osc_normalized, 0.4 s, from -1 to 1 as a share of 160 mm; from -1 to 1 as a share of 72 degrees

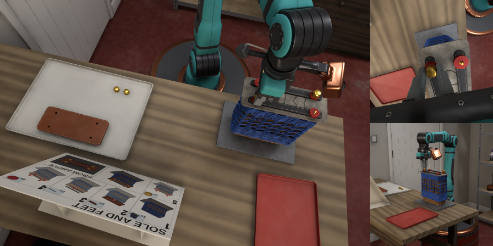R 484 106 272, 0 0 -100, -99 17 0, 21. Base. Camera 823 -96 826, -41 2 -91, -6 100 5

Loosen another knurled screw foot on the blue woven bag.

[0.002, -0.001, 0.007, 0.001, 0.001, 0.667, 1.00, 0.000, 0.000, 0.000]
